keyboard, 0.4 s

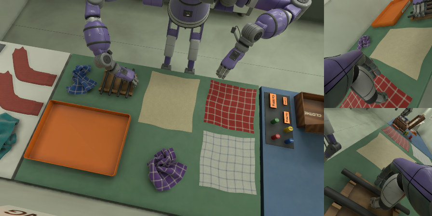R -171 938 551, 0 100 0, 99 0 -15, 32, tips 15 24 124, 21 70 126, 4 70 125, -12 71 122. L 335 808 547, 1 100 0, 65 0 76, 45, tips 15 -17 124, 21 -77 126, 4 -77 125, -12 -78 122. Base. Camera 971, 2 93 38, 100 -2 0

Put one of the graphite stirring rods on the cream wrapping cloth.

R> f4 x2 thumb 0 3 0 index 0 -3 0 middle 0 -1 0 ring 0 -3 0 L> x1
